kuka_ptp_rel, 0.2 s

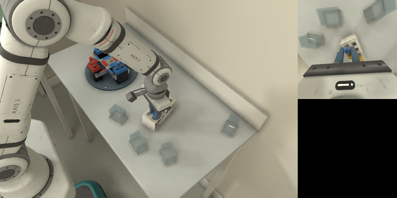R joints 2 26 117 1 37 -1, 523 -12 84, 0 1 -100, 2 100 1, 22. Torso joints 515. Base. Camera 230 -432 818, 33 52 -79, 85 -53 1

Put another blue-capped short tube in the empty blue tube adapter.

GRIP(8.3)
